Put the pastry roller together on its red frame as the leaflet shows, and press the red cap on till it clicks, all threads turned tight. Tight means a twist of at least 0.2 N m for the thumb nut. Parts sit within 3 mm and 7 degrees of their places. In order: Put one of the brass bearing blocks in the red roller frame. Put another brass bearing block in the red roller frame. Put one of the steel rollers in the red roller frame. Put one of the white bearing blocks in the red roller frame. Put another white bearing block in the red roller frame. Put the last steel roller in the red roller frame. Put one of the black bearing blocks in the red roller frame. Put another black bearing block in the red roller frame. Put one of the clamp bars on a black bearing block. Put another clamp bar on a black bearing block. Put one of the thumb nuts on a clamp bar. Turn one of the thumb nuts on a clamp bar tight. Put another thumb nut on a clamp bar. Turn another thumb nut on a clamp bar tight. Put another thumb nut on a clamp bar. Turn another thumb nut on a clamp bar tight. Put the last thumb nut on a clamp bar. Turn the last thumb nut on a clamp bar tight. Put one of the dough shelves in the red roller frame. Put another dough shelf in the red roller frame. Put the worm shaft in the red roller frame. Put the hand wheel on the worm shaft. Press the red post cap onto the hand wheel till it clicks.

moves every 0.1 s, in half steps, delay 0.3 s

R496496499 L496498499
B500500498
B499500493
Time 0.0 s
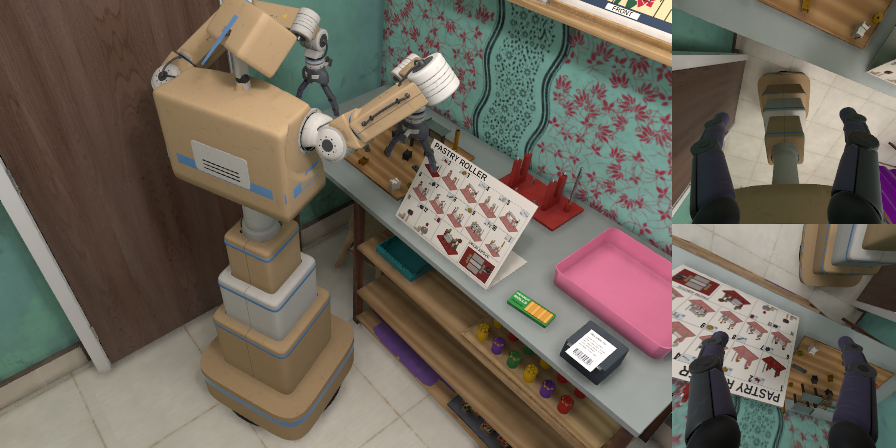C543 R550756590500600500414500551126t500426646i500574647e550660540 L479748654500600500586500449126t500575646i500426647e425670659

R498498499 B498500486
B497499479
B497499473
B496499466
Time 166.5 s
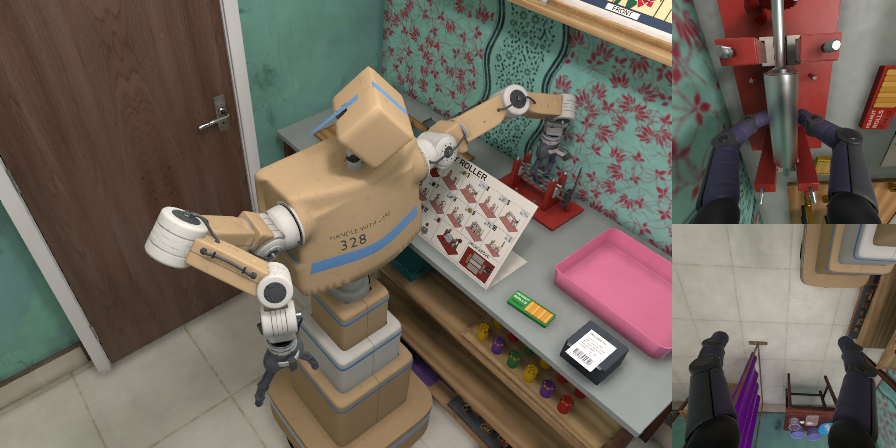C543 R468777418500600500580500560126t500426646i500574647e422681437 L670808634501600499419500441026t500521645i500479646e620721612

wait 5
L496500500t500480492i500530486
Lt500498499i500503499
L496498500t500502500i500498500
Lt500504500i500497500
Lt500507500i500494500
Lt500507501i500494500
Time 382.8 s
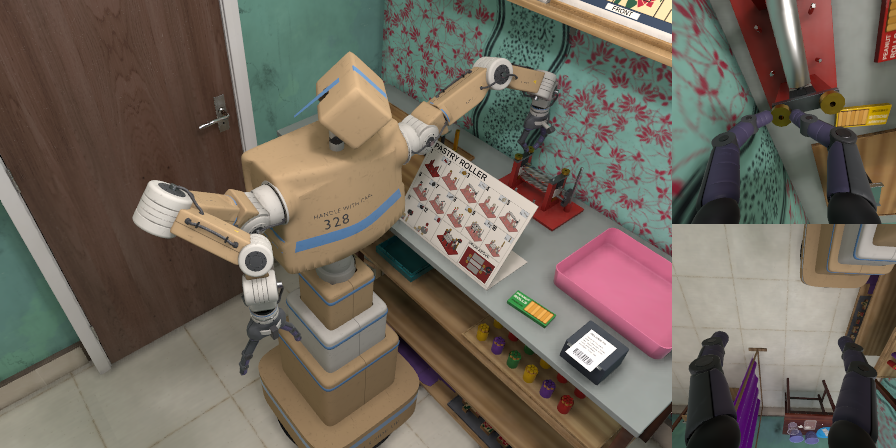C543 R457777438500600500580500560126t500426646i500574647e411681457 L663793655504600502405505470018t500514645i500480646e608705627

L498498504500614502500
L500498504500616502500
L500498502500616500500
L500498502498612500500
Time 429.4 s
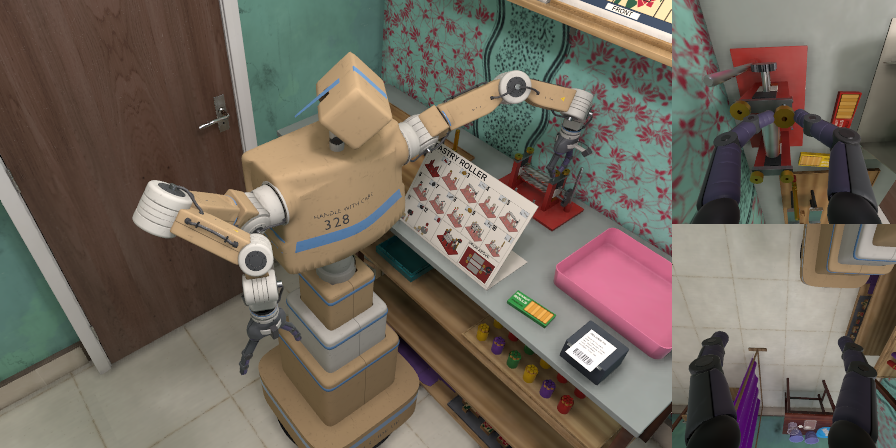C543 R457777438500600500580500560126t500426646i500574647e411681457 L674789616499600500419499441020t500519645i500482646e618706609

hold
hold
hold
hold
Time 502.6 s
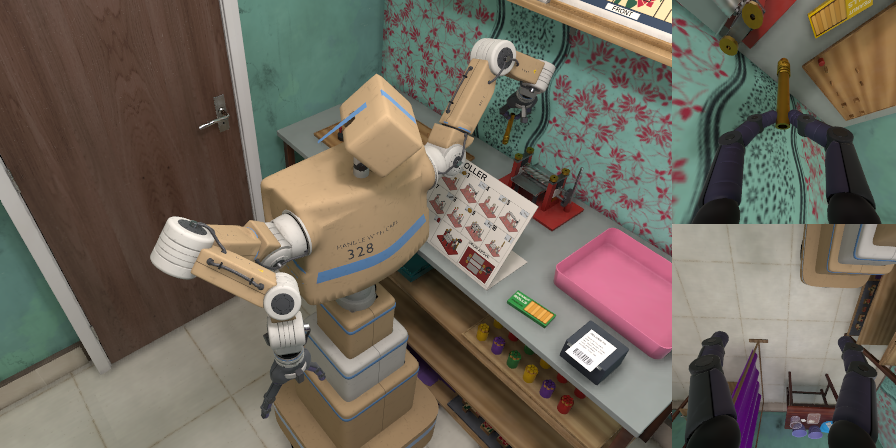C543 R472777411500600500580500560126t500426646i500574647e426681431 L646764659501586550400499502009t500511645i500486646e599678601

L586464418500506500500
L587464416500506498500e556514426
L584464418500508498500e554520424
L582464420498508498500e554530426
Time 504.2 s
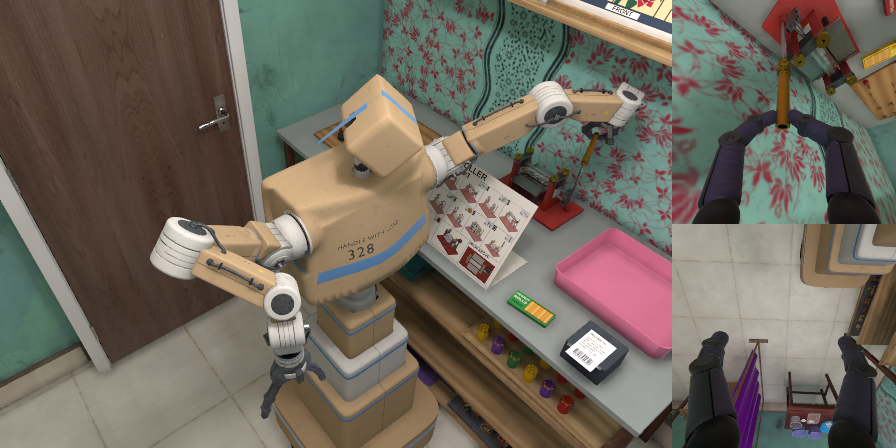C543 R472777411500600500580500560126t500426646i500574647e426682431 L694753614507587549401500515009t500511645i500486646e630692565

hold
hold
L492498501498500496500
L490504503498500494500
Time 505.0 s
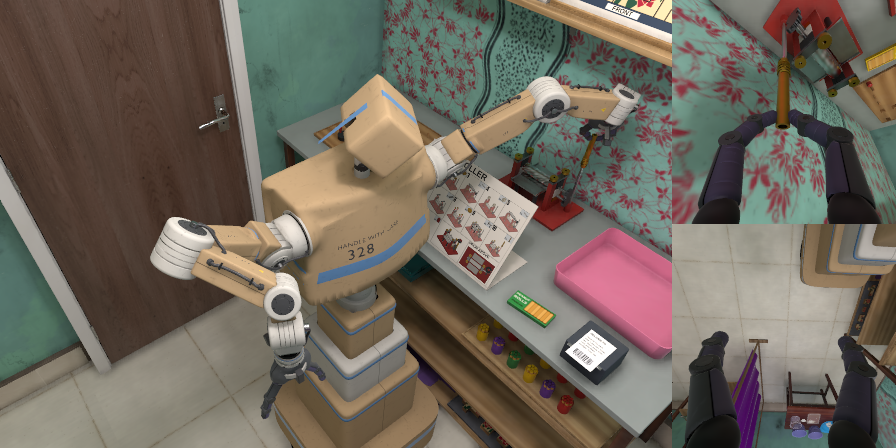C543 R472777411500600500580500560126t500426646i500574647e426682431 L693755614510587548401503516009t500512645i500486646e628689568

hold
hold
L496496500
hold
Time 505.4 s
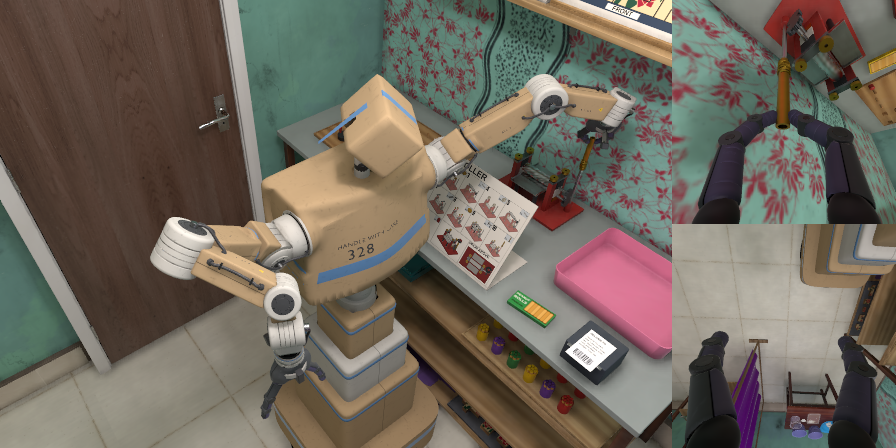C543 R472777411500600500580500560126t500426646i500574647e426682431 L693757614511587548401504516009t500512645i500487646e627689569

hold
hold
hold
L496496502
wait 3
L496514500
L496534500
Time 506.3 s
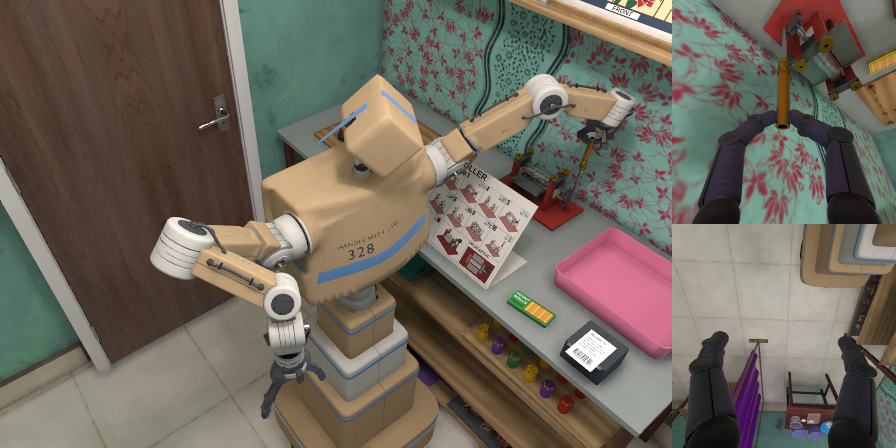C543 R472777411500600500580500560126t500426646i500574647e426682431 L693757614511587548401504516009t500512645i500487646e627689569

L496550502
L496556502
L496560500
L496560500
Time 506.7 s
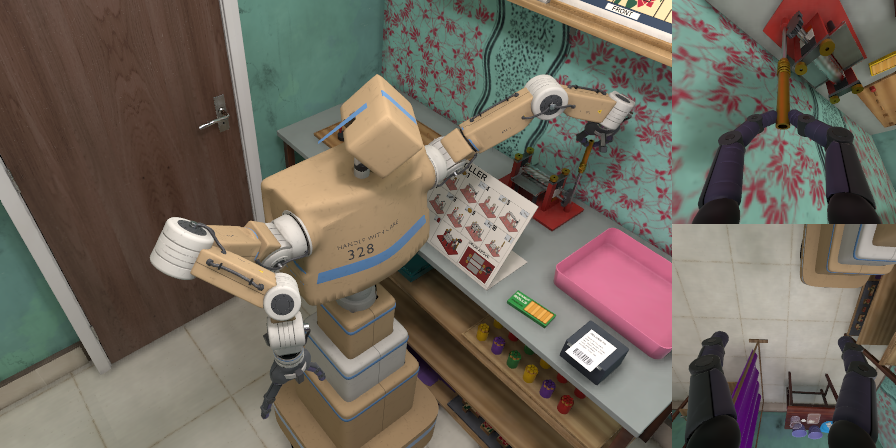C543 R472777411500600500580500560126t500426646i500574647e426682431 L693762614511587548401504516009t500512645i500487646e629691571

L496560500
L496560500
L496558500
L496552502
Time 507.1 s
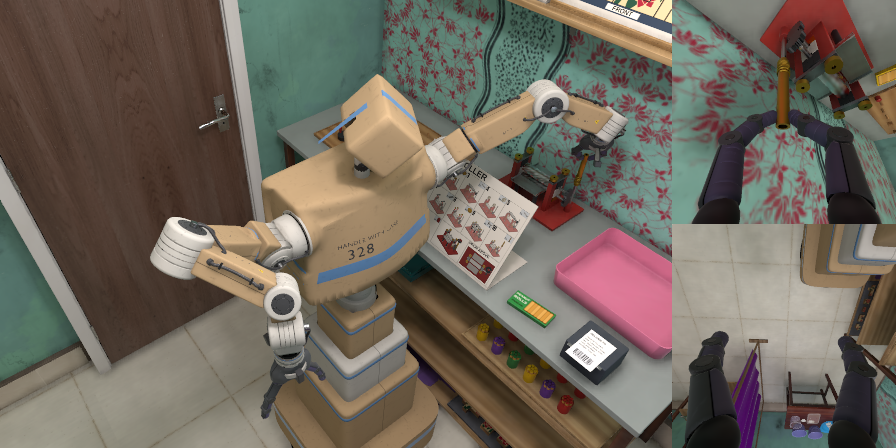C543 R472777411500600500580500560126t500426646i500574647e426682431 L693777614511587548401504515009t500512645i500486646e631697573

L496540502
L494528502
L494518502
L496510502
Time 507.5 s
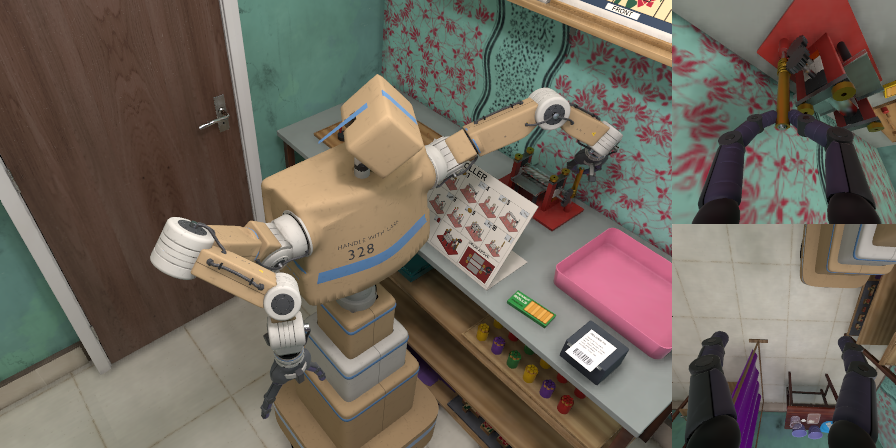C543 R472777411500600500580500560126t500426646i500574647e426682431 L693789614511587548401504516009t500511645i500486646e634703575

L496504502
hold
hold
Lt500477488i500538476
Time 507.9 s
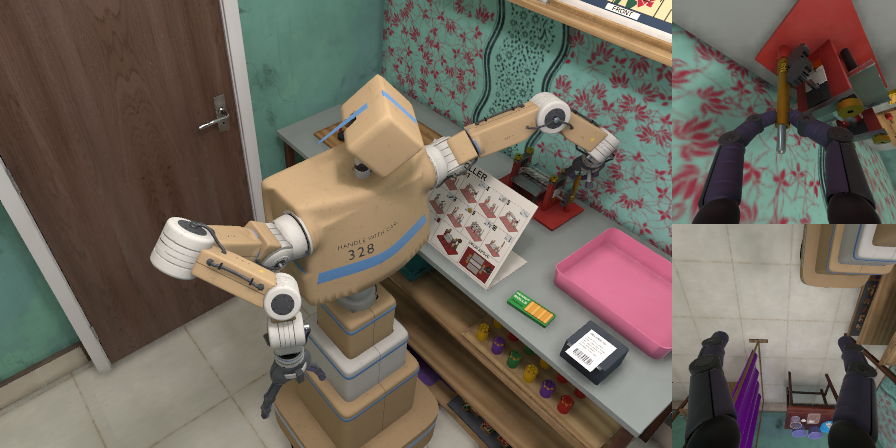C543 R472777411500600500580500560126t500426646i500574647e426682431 L693793614511587548401504516008t500511645i500486646e635705575

Lt500492496i500515494
Lt500501500i500499500
Lt500503500i500497500
Lt500505500i500496500
Lt500512501i500491500
Li500490500
Li500494500
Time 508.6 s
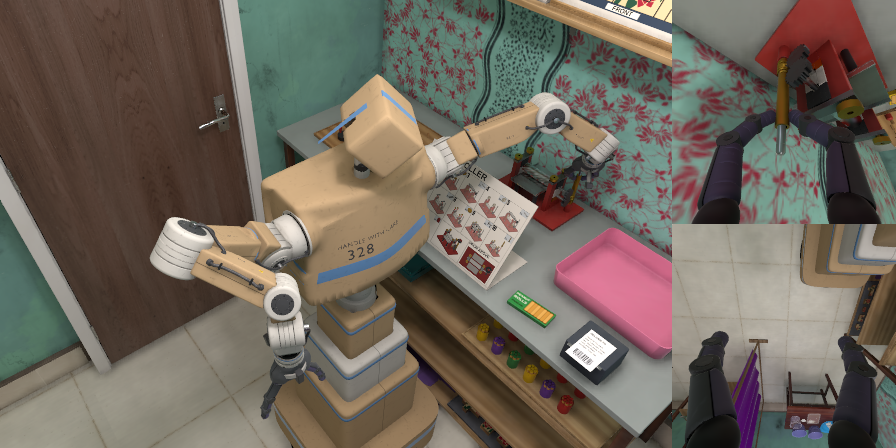C543 R472777411500600500580500560126t500426646i500574647e426682431 L692794614511587548401504516014t500513645i500483647e635705575

Li500498500
hold
L498494500
L496478500
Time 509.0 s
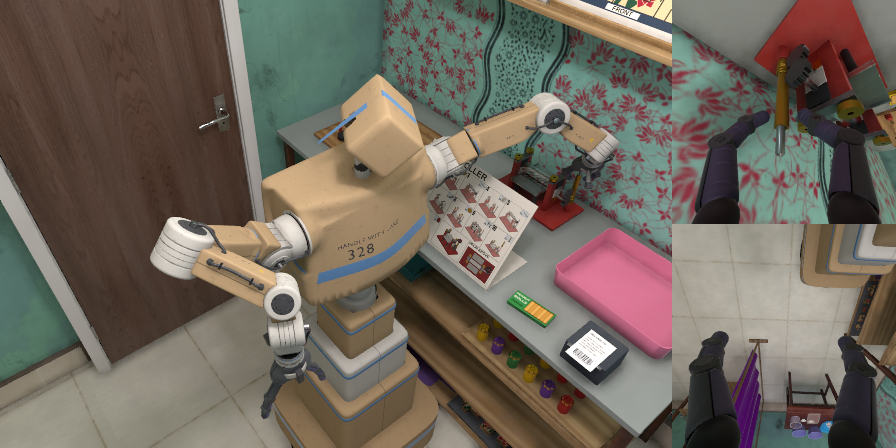C543 R472777411500600500580500560126t500426646i500574647e426682431 L692794614511587548401504516034t500525646i500474647e635705575

L496458500e493474489
L494440502
L490430503500498500500
L479440512496494498500
L464458521492490495500
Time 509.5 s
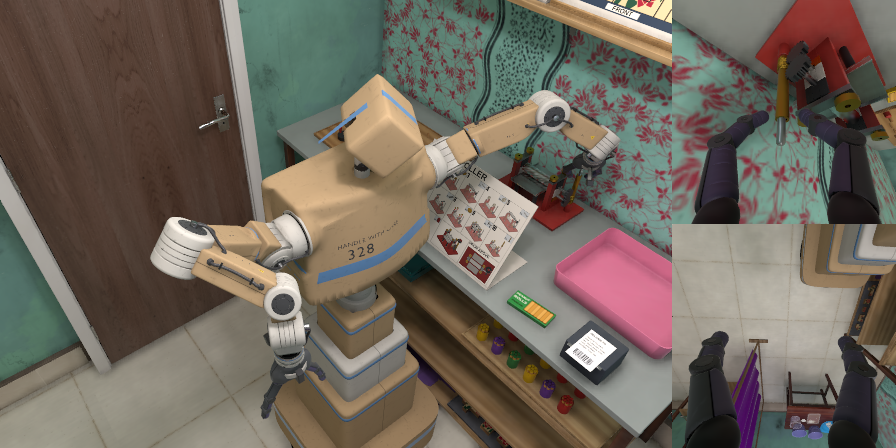C543 R472777411500600500580500560126t500426646i500574647e426681431 L692790614511587548401504516034t500525646i500474647e634703575

L443488534490484495500
L427512541488480493500
L425528540486480493500
L433532535488482495500e466492554
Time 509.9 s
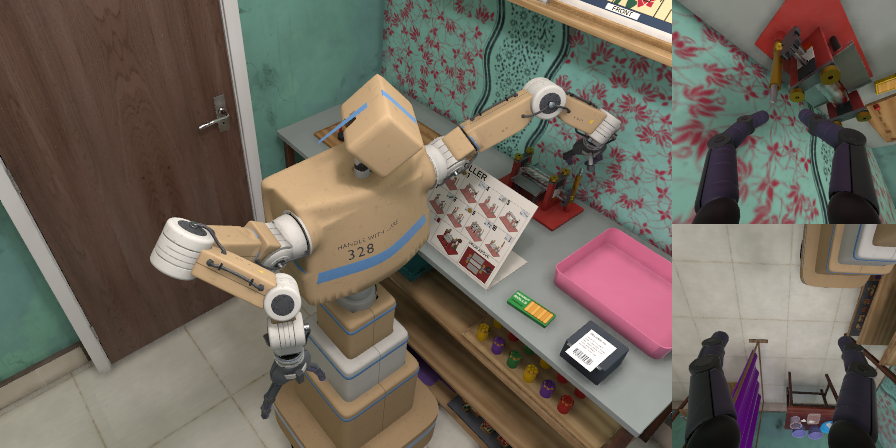C543 R472777411500600500580500560126t500426646i500574647e426681431 L687778617511588545401507510034t500525646i500474647e627692582

L448528524490486497500
L465516515494490500500
L481506509
hold
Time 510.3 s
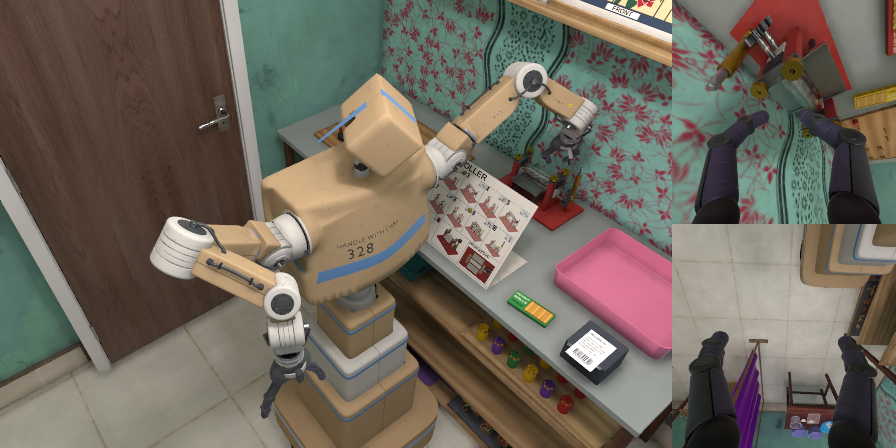C543 R472777412500600500580500560126t500426646i500574647e426681431 L674784625510591539401512497034t500525646i500474647e620690593

hold
hold
B498499500
B493497500
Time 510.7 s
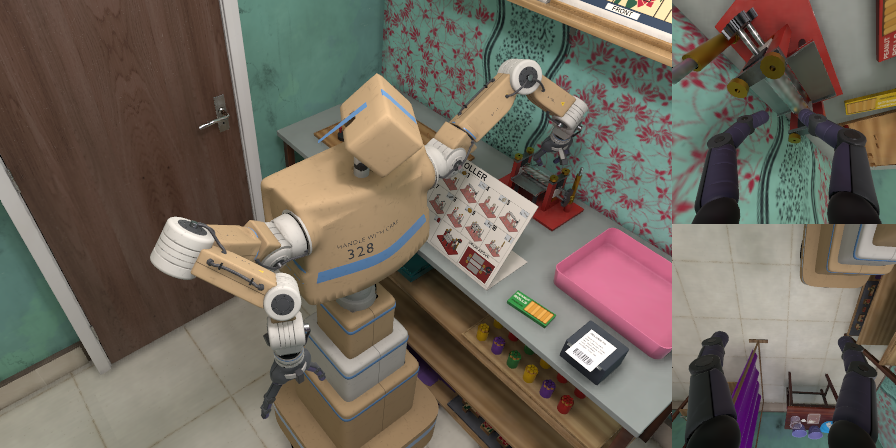C543 R472777411500600500580500560126t500426646i500574647e426681431 L670786627508592537401512493034t500525646i500474647e618690596

B485495500
B477492500
B469489500
B461486499
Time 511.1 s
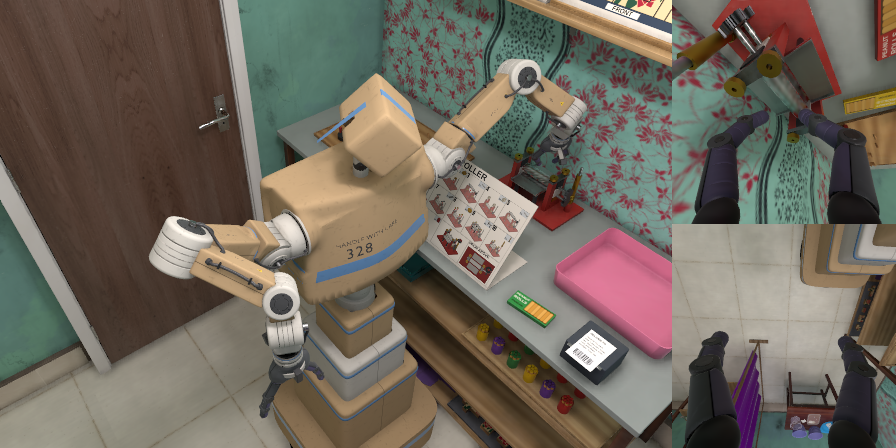C543 R471777412500600500580500560126t500426646i500574647e425681431 L668787628508592537401511493034t500525646i500474647e617690596

B454483499
B449481500
B443480500
B439478500
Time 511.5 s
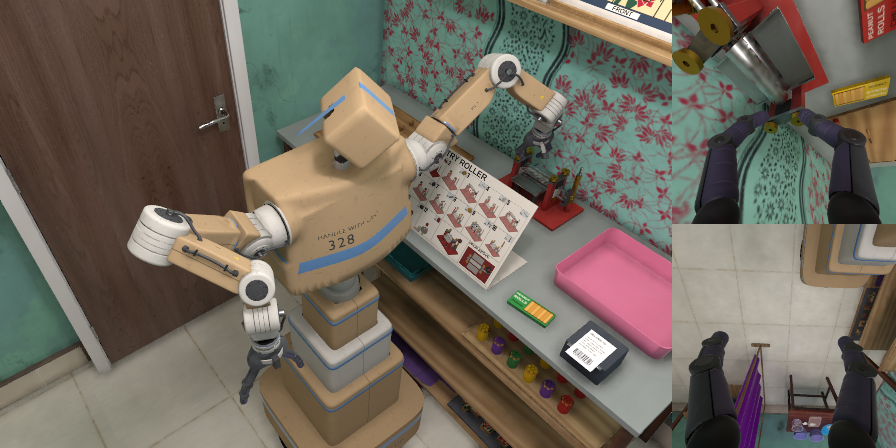C543 R457777421500600500580500560126t500426646i500574647e413681439 L655786636508592537401511493034t500525646i500474647e605690604

B438477500
B435476499
B432476499
B433476500
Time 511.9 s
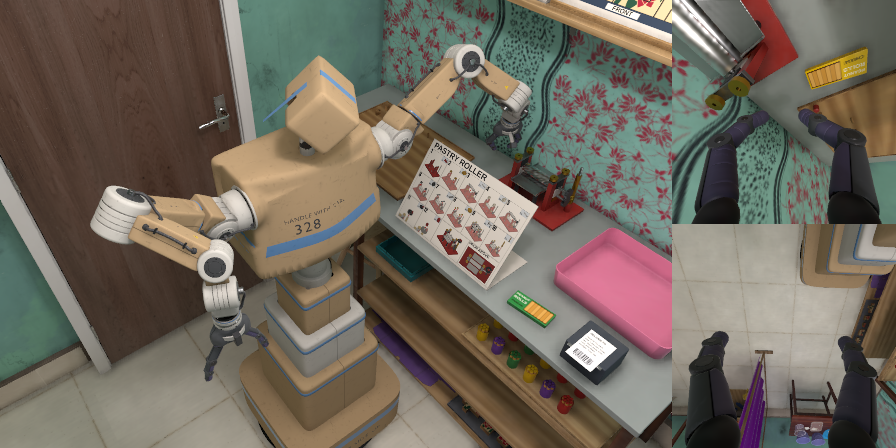C543 R432777438500600500580500560126t500426646i500574647e386681457 L630786653508592537401512493034t500525646i500474647e578690622

B434476500
B436477499
B440478499
B445480500
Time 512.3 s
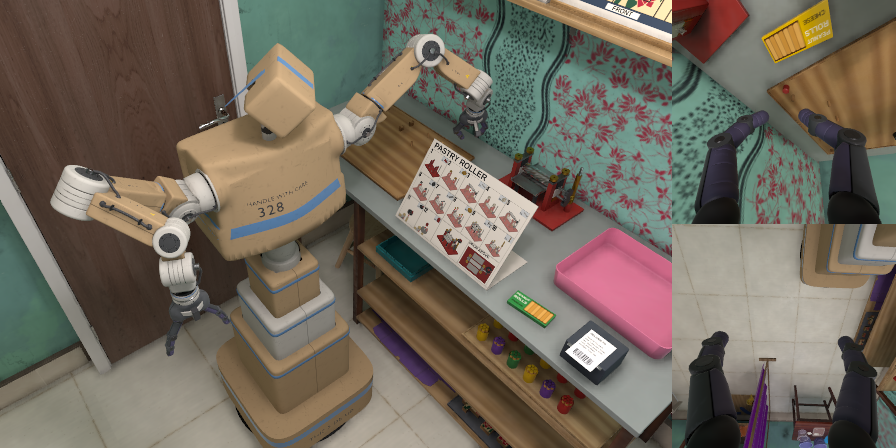C543 R406777455500600500580500559126t500426646i500574647e361681474 L605786669508592537401512493034t500525646i500474647e553690638

B449482500
B455484500
B462486500
B469488500
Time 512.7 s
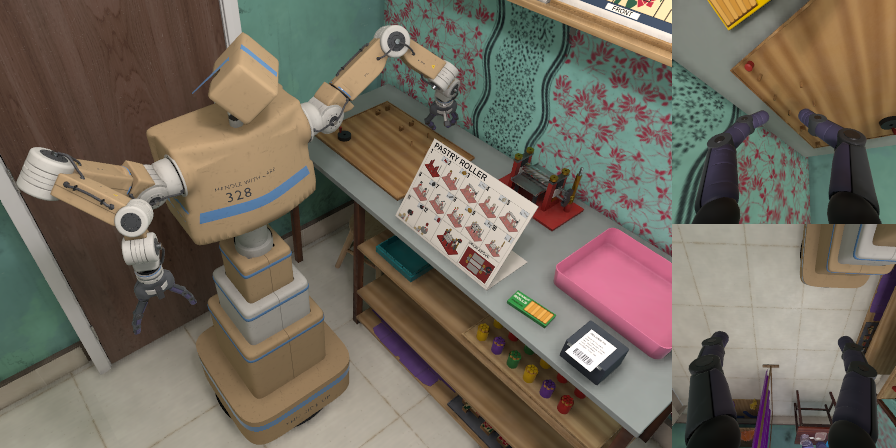C543 R384777469500600500581500559126t500426646i500574647e339681488 L583786683508592537401512493034t500525646i500474647e531690652

B476491500
B485495500
hold
hold
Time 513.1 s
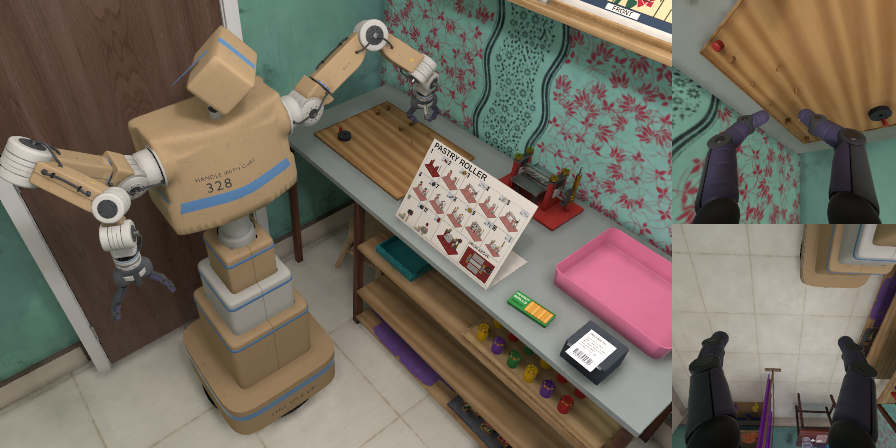C543 R372777477500600500581500559126t500426646i500574647e327681496 L570786692508592537401512493034t500525646i500474647e519690660

hold
hold
hold
hold
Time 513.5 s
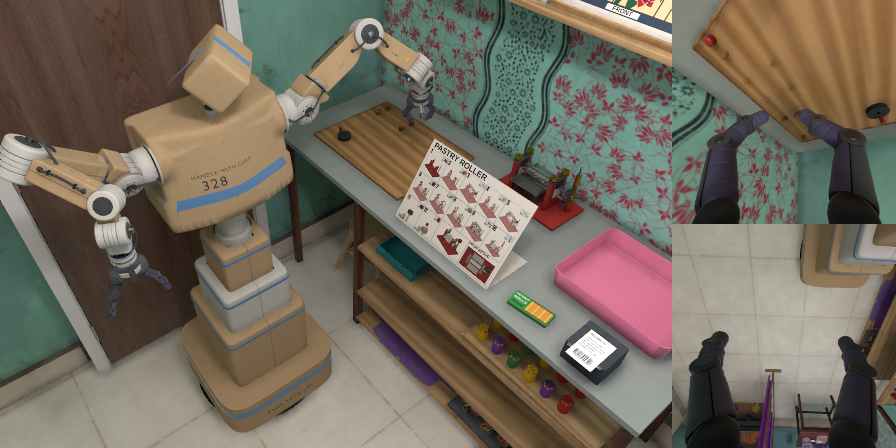C543 R371777478500600500581500559126t500426646i500574647e325681497 L570786692508592537401511493034t500525646i500474647e518690662

hold
hold
L479502511496494498500t500504500i500497500
L454510523492488497500t500516500i500485500
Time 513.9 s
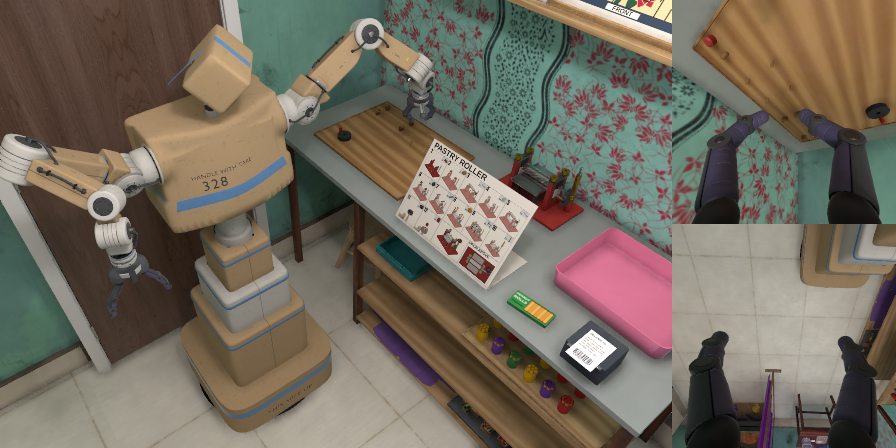C543 R371777478500600500581500559126t500426646i500574647e325681497 L570786693508592537401511493034t500525646i500474647e517690662

L427520539488480495500t500518500i500482500
L406528551484474493500
L392532556480470495500t500506500
L390532558480468497500
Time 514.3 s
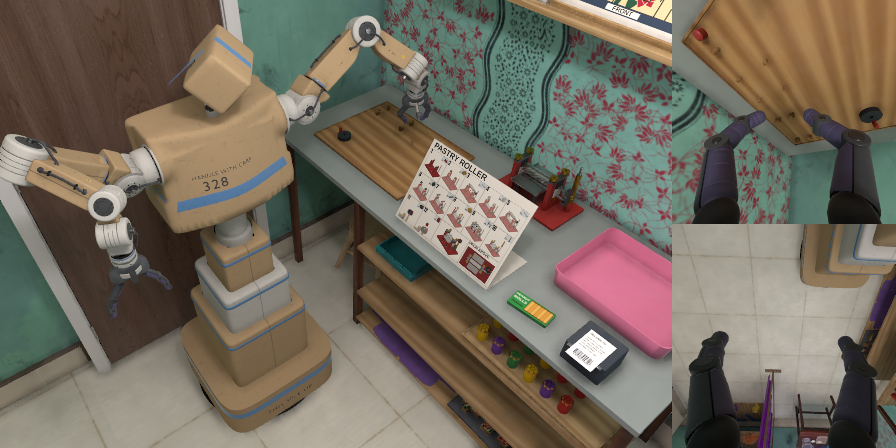C543 R371777478500600500580500559126t500426646i500574647e325681497 L561789697507594533402513484059t500538646i500463647e512689668

L385534560480466497500e430506549
L390534558480466497500e435512544
L387534560480466499500
L389534560482468501500
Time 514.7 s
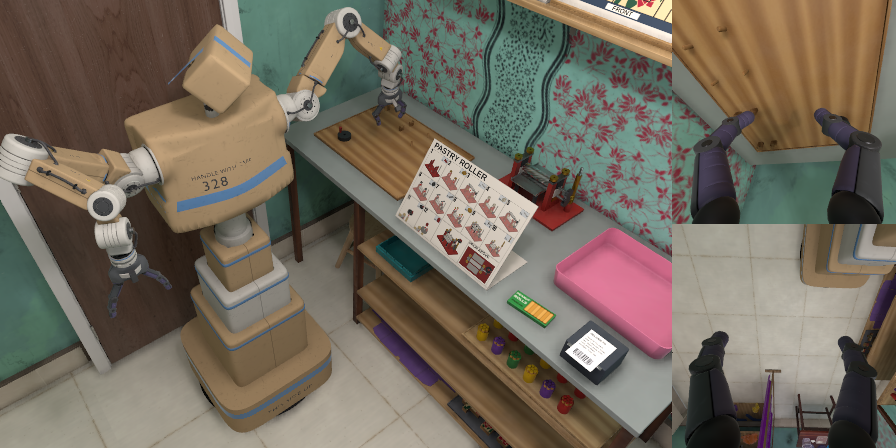C543 R371777478500600500581500559126t500426646i500574647e325681497 L541796708505597522408513463071t500544646i500457647e500689678

L394532557484468501500
L400532553484470501500
L419528542488476501500
L442524530492482501500
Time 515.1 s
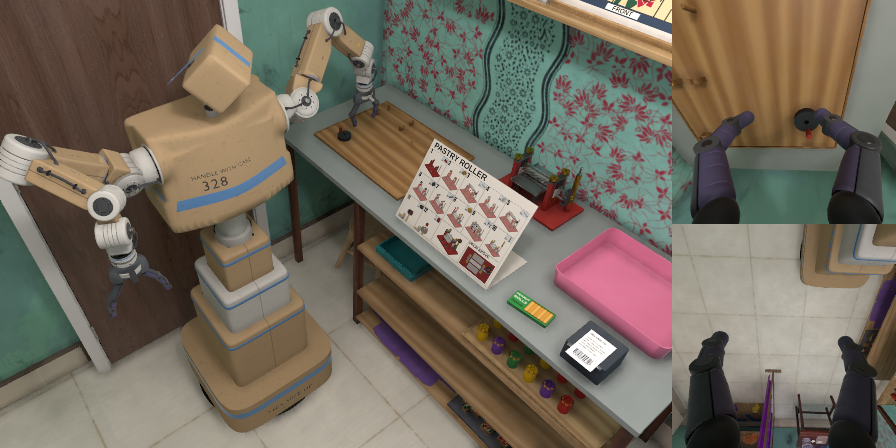C543 R371777478500600500581500559126t500426646i500574647e325681497 L518804720502600509420507440071t500544646i500456647e486693687

L467524516496490502500
L483524509498494502500
L494518504
L498514500
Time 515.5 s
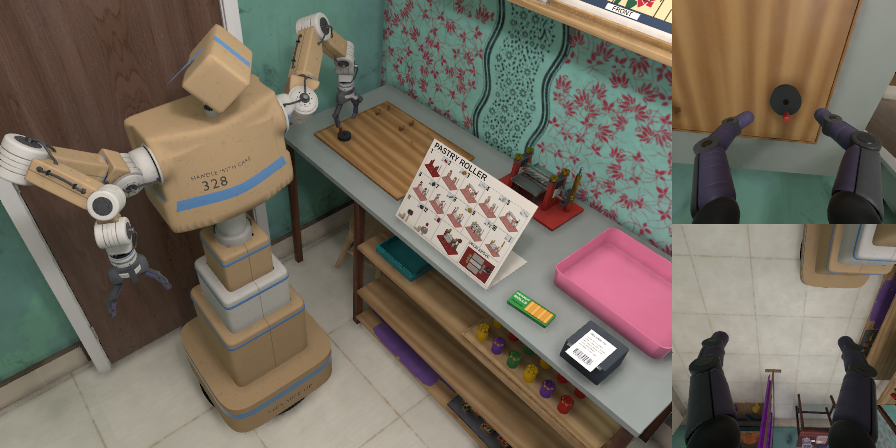C543 R371777478500600500581500559126t500426646i500574647e325681497 L502812728501600500432501427071t500544646i500456647e476702694

L500510498
L500506500
hold
L498498500
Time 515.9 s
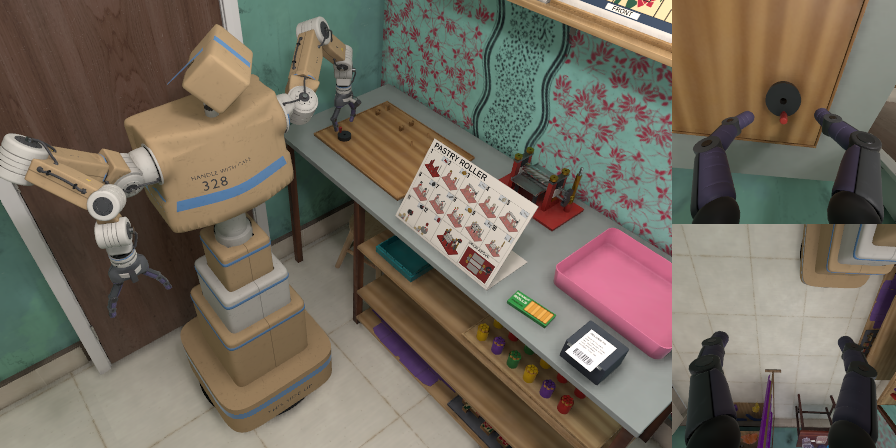C543 R371777478500600500581500559126t500426646i500574647e325681497 L501816729500600500432500426071t500544646i500456647e476705695

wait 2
L500514500500502500500
L500532500
L502540498
L500538498
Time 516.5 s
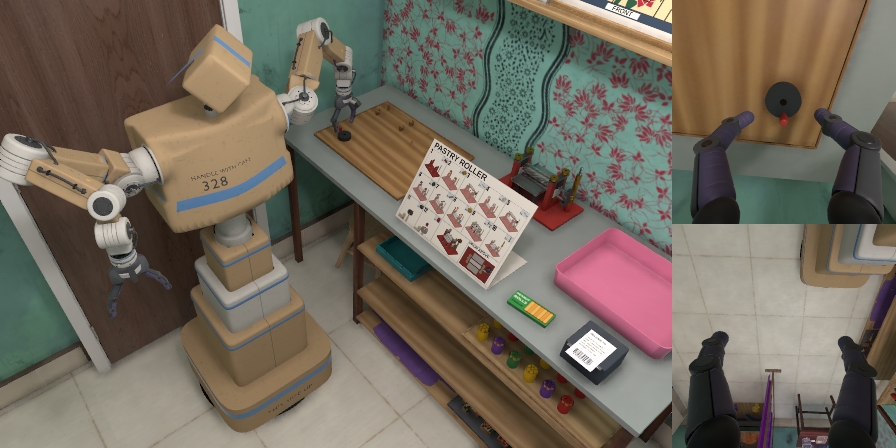C543 R371777478500600500581500559126t500426646i500574647e325681497 L501816729500600500432500426071t500544646i500456647e476706695

L500528500
L500518500502502500500
L498512500
L498508498
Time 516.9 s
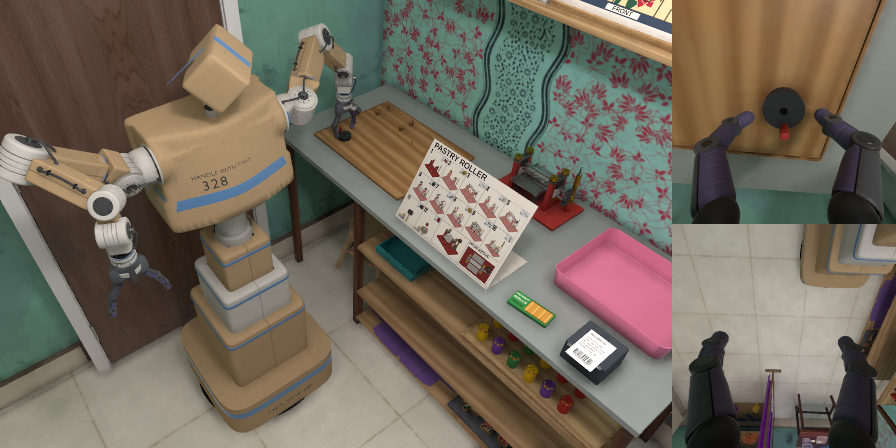C543 R371777478500600500581500559126t500426646i500574647e325681497 L501825729500600500432500427071t500544646i500456647e478714697

hold
L498498500
hold
hold
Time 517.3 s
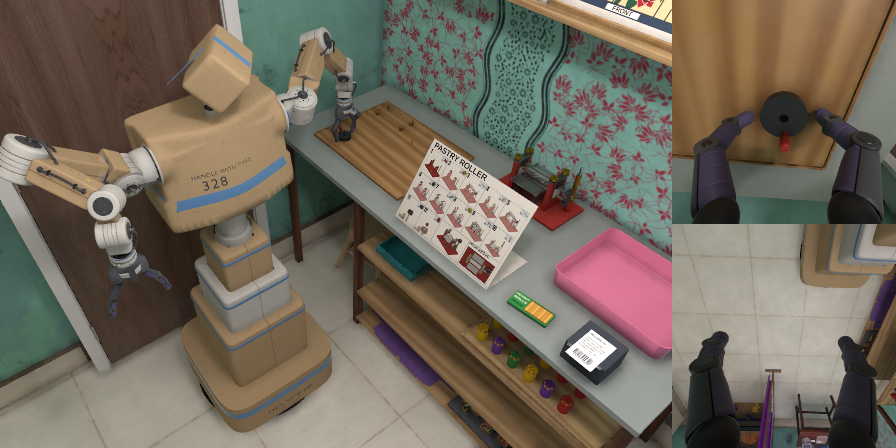C543 R371777478500600500581500559126t500426646i500574647e325681497 L502828729500600500431500427071t500544646i500456647e478715698

Lt500494500i500506500
Lt500488500i500512500
Lt500488500i500512500
Lt500496500i500503500
Lt500490498i500516497
Lt500476493i500536488
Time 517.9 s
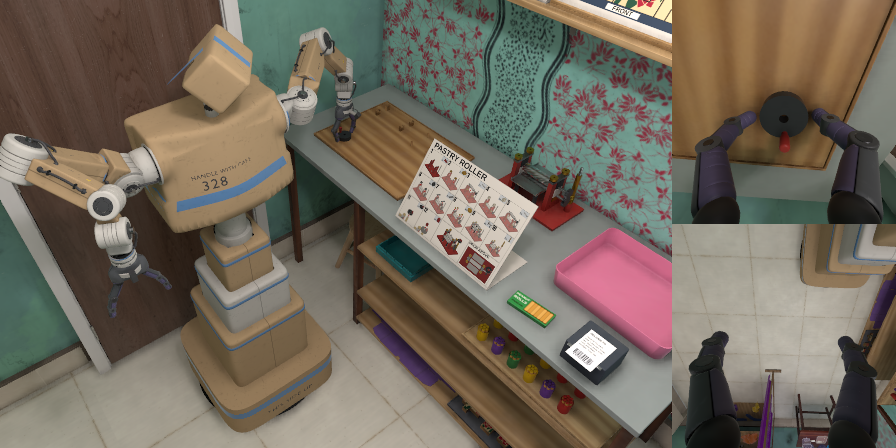C543 R371777478500600500581500559126t500426646i500574647e325681497 L501828729500600500431500427061t500539646i500461647e478715698

Lt500464485i500551475
Lt500464485
L498494500t500462484i500552473
L498474500t500463485
L500450498t500464485
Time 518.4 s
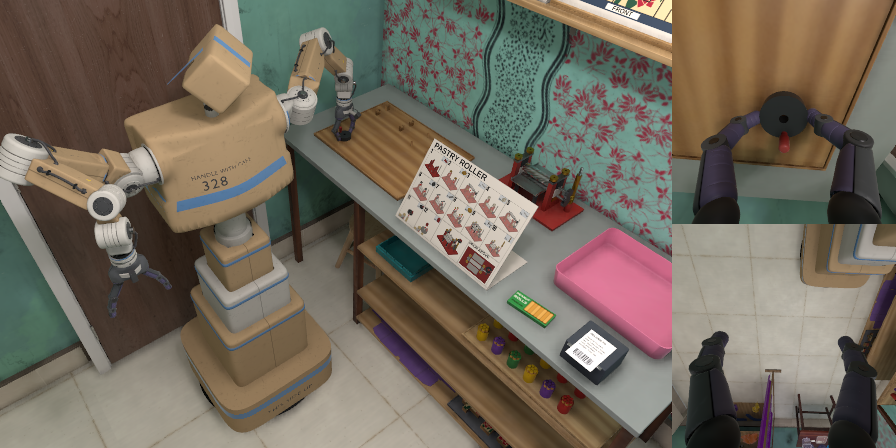C543 R371777478500600500581500559126t500426646i500574647e325681497 L501828729500600500431500427049t500532645i500467646e478715698

L504430496500506500500
L515420491498518500500e510436477
L537420481498544500500
L562424468500572500500
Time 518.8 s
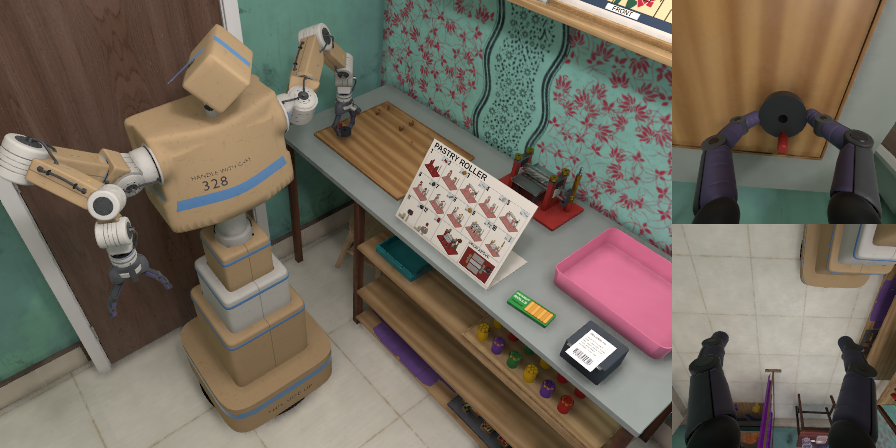C543 R371777478500600500581500559126t500426646i500574647e325681497 L502819729500600501430500429048t500532645i500467646e477708696

L579428459500594500500
L587432454498606500500
L594434452498612500500
L594434452500612500500
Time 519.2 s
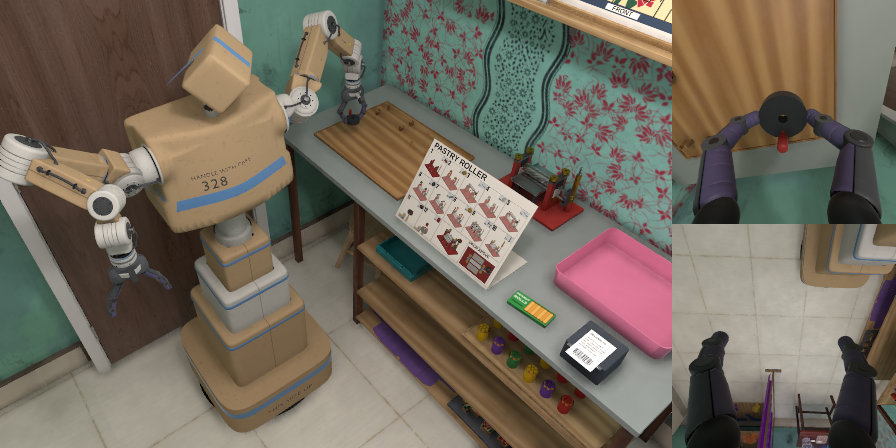C543 R371777478500600500581500559126t500426646i500574647e325681497 L514803723500600501405500470048t500532645i500467646e485694688

L583440458500600500500
L573446463498590500500
L552460474498564500500
L531474484498540498500
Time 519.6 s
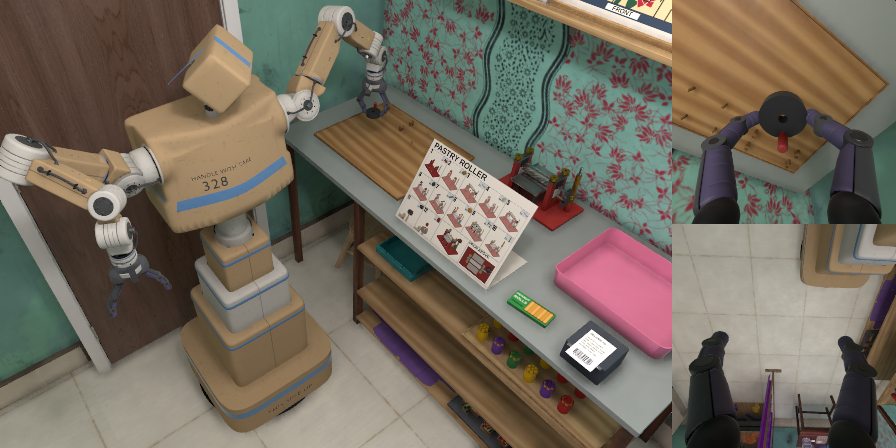C543 R371777478500600500581500559126t500426646i500574647e325681497 L534790713500600501412499548048t500532645i500467646e498686676

L515486493498522498500
hold
L498496500
hold
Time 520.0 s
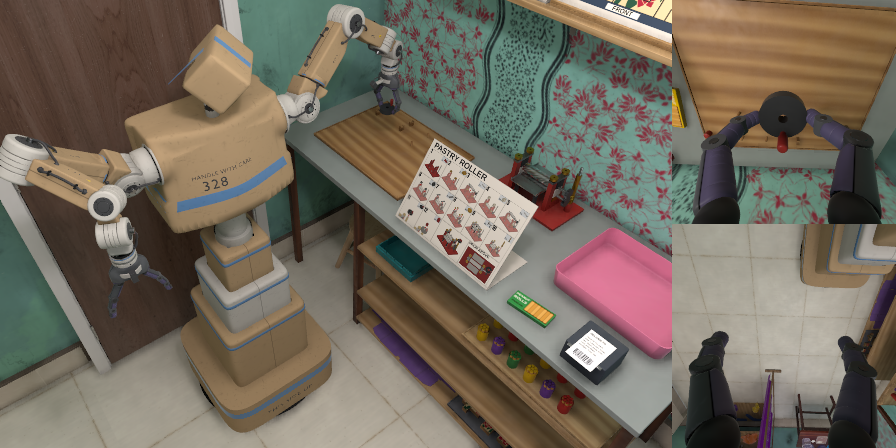C543 R371777478500600500581500559126t500426646i500574647e325681497 L542784709500600500434500575048t500532645i500467646e502684672

hold
B502501500
B507502500
B512504500
B517506501
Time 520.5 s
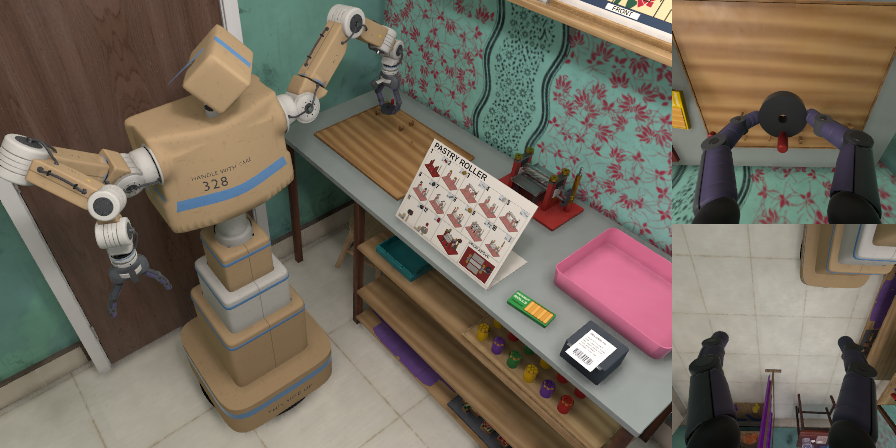C543 R371777478500600500581500559126t500426646i500574647e325681497 L542784708500600500435500576048t500532645i500467646e502684672

B522508501
B527510500
B532511500
B536512501
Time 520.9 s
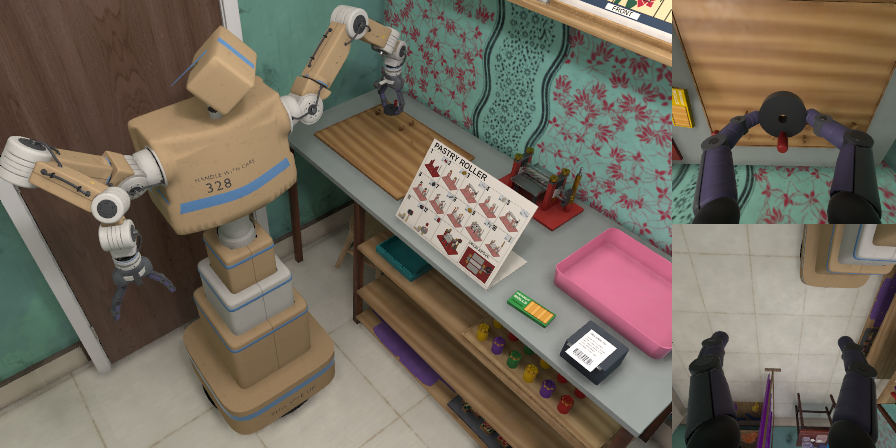C543 R375777475500600500580500559126t500426646i500574647e330681494 L546784706501600500434501576048t500532645i500467646e507684669

B539514501
B544516501
B546516501
B549517500
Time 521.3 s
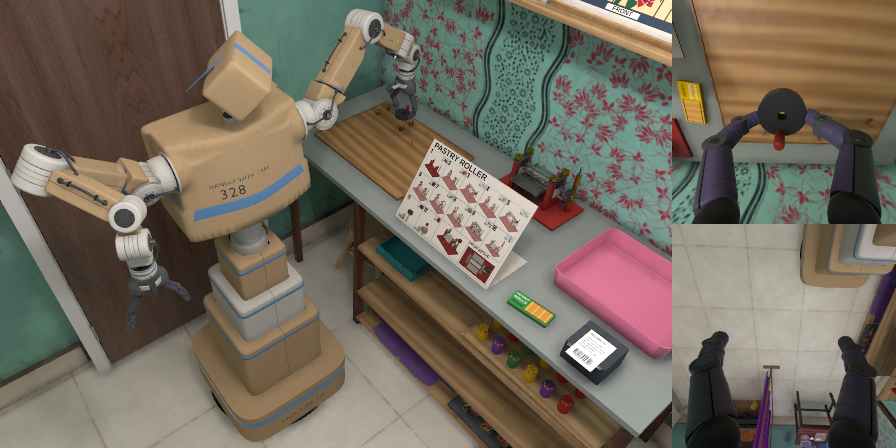C543 R387777467500600500580500560126t500426646i500574647e341681487 L557784698500600500434500575046t500531645i500468646e518684661

B552518500
B554519501
B553519501
B555520501
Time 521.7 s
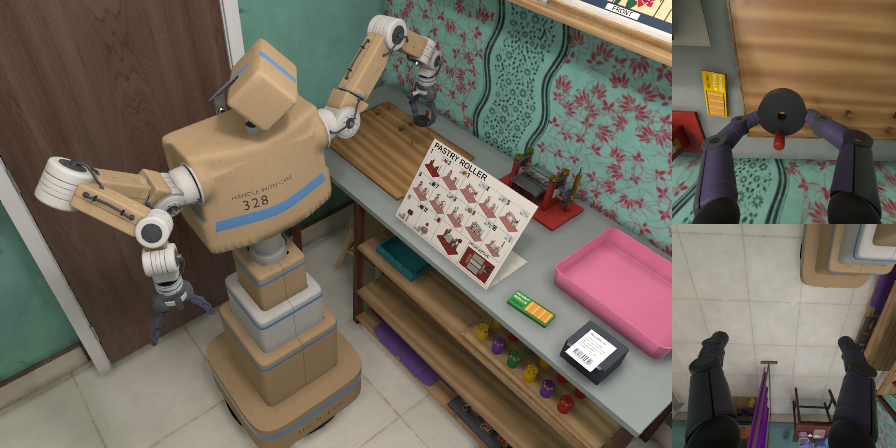C543 R407777454500600500580500560126t500426646i500574647e364681471 L577784685501600500434501575046t500531645i500468646e540684646

B556520501
B556519501
B555519501
B553519501
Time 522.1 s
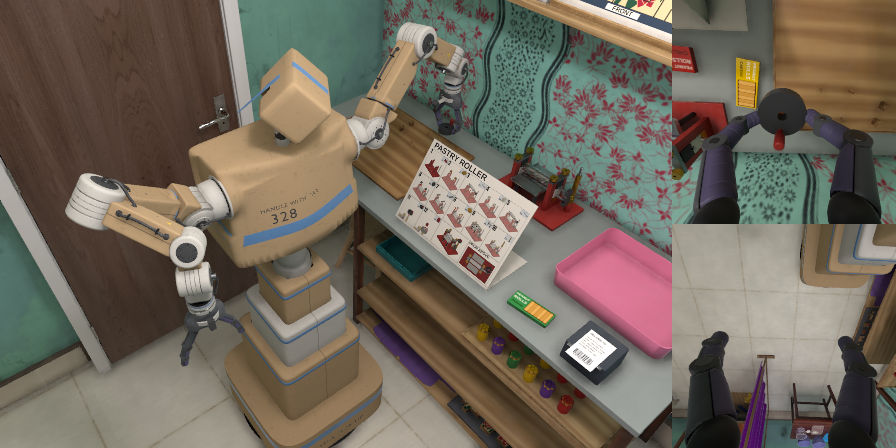C543 R428777440500600500580500560126t500426646i500574647e385681457 L597784672500600500434500575046t500531645i500468646e561684633

B552519501
B551518501
B548517501
B544515501
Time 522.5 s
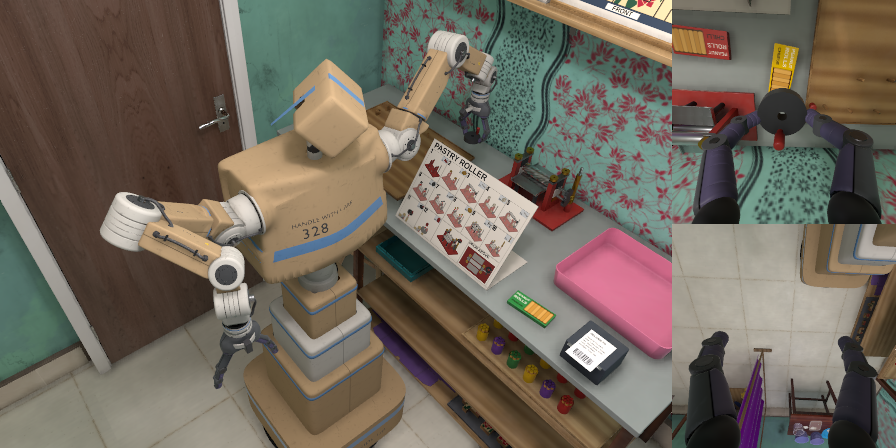C543 R446777428500600500580500560126t500426646i500574647e401681447 L615784660500600500434500575046t500531645i500468646e576684623

B542514500
B538513500
B533512501
B528510501
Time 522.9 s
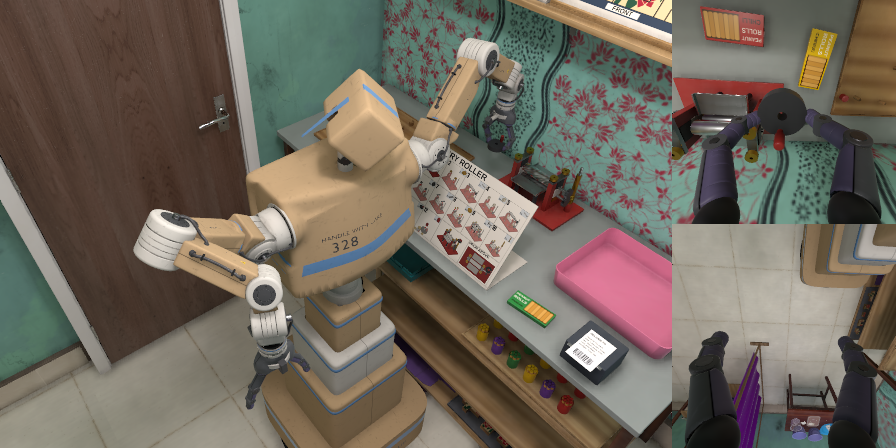C543 R465777416500600500580500560126t500426646i500574647e419681435 L633784648500600500434500575046t500531645i500468646e594684611

B523508500
B519507500
B514505500
B509503500
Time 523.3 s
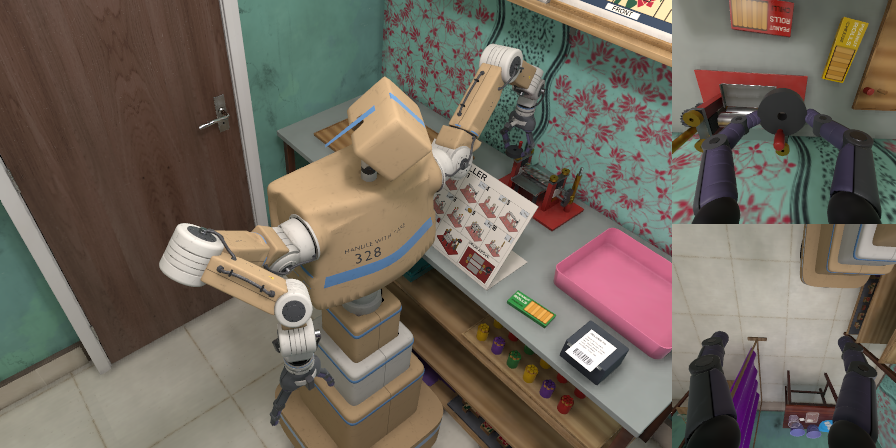C543 R478777407500600500580500560126t500426646i500574647e432681426 L646784640500600500433500575046t500531645i500468646e607684603

hold
hold
hold
hold
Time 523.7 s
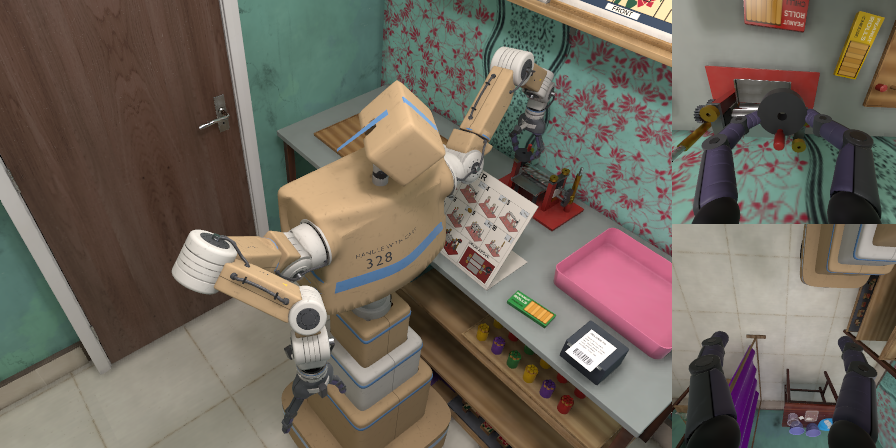C543 R484777403500600500580500560126t500426646i500574647e438681422 L652784636500600500433500575046t500531645i500468646e613684599

hold
hold
hold
hold
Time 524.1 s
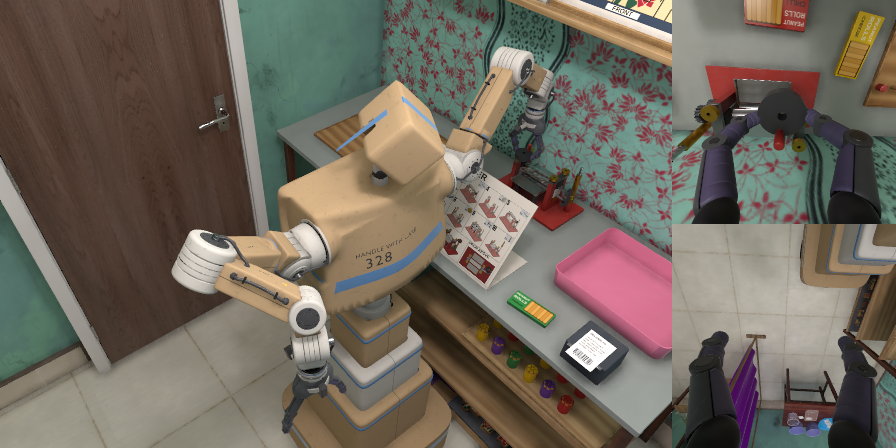C543 R484777403500600500580500560126t500426646i500574647e438681422 L652784636500600500433500575046t500531645i500468646e613684599

L515492491500520500500
L536484481500544500500
L559476469500572500500
L580472459500594500500
